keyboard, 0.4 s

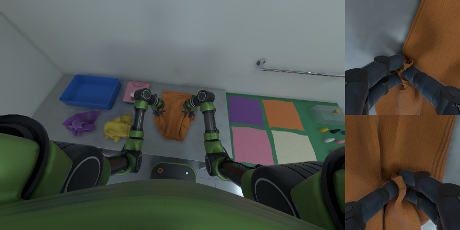R 115 759 409, 0 100 0, 98 0 -21, 0, tips 0 -10 146, 12 5 147, -12 6 147. L -96 757 415, 0 100 0, 99 0 14, 0, tips 0 8 147, 12 -6 148, -12 -6 148. Base. Head 5 62. Camera 784, 0 88 47, 100 0 0

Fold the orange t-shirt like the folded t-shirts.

R> d8 r21 s7 e4 L> a4 r18 s2 q2
